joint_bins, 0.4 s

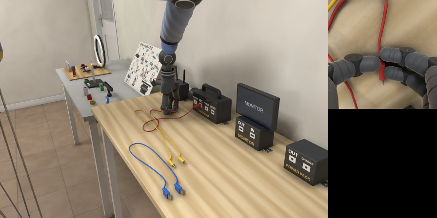R joints 70 50 -101 87 -64 -11 119, 733 -412 2, -1 0 -100, 99 12 -1, 1, tips 0 -14 157, 15 6 159, -15 13 159. Torso joints 888. Base. Camera -352 -1015 558, 79 46 -40, 48 -87 -5

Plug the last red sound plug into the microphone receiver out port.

130 130 130 132 124 128 130 0 128 131 127 128 125 127 128 126 127 128 128 128 128
